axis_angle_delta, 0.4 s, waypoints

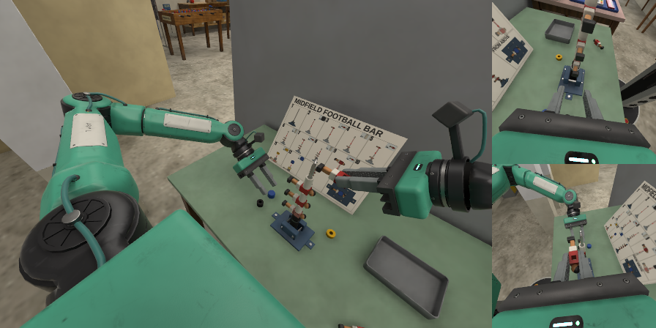R 422 74 339, 8 81 -58, 100 -9 1, 18. L 456 263 130, -3 -80 -59, -100 4 0, 38. Base. Camera 115 56 606, 54 48 -69, 66 -75 0

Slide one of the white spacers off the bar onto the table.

right position: -1.8 -4.1 -12.9; rotation: -0.83 0.37 0.42 0.3; gripper: 1.4
left position: -0.4 -5.9 11.4; rotation: -0.88 0.23 -0.41 0.3
base: 0.0 0.0 0.0
